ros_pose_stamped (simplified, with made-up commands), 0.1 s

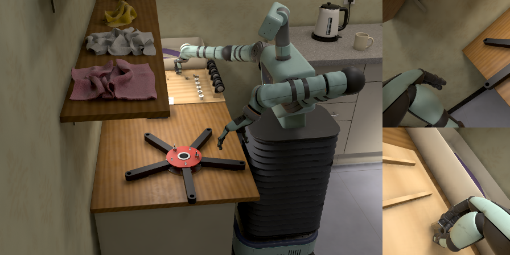R 452 -762 21, 0 0 -100, 34 -94 0, 9, tips 13 26 104, 21 48 105, 6 49 105. L 360 469 311, 0 0 -100, -98 -18 0, 81, tips 13 10 103, 18 -89 104, 3 -90 105. Base. Camera 634 1624 1123, -9 -84 -54, -99 11 0
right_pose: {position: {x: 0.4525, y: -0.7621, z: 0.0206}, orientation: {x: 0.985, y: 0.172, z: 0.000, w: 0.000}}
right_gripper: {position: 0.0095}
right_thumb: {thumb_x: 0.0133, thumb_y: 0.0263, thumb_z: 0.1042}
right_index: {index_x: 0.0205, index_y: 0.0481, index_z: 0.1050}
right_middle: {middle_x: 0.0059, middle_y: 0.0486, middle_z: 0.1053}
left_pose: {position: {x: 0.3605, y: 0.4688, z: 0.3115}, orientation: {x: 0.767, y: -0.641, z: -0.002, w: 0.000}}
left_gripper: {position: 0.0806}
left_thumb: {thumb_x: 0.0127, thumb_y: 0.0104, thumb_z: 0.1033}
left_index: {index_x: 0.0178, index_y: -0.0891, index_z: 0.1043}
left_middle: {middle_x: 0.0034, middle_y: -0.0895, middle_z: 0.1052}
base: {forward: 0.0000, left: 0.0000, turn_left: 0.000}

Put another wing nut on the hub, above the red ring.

right_pose: {position: {x: 0.4528, y: -0.7622, z: 0.0285}, orientation: {x: 0.985, y: 0.172, z: 0.000, w: 0.000}}
right_gripper: {position: 0.0000}
right_thumb: {thumb_x: 0.0133, thumb_y: 0.0343, thumb_z: 0.1022}
right_index: {index_x: 0.0195, index_y: 0.0441, index_z: 0.1040}
right_middle: {middle_x: 0.0049, middle_y: 0.0436, middle_z: 0.1033}
left_pose: {position: {x: 0.3607, y: 0.4686, z: 0.3116}, orientation: {x: 0.767, y: -0.641, z: -0.001, w: 0.001}}
left_thumb: {thumb_x: 0.0127, thumb_y: 0.0103, thumb_z: 0.1033}
left_index: {index_x: 0.0178, index_y: -0.0890, index_z: 0.1043}
left_middle: {middle_x: 0.0034, middle_y: -0.0895, middle_z: 0.1053}
base: {forward: 0.0000, left: 0.0001, turn_left: 0.000}
